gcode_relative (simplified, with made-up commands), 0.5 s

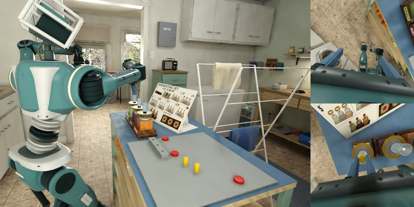R 594 -44 214, 16 -13 -98, -64 -77 0, 20. L 352 221 288, 0 0 -100, 0 -100 0, 110. Base. Camera -436 -784 469, 85 46 -25, 49 -87 3

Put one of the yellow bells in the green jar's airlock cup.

T1 G91 G1 X0.0 Y-0.1 Z0.7 A0.0 B0.0 C0.0 S41.7
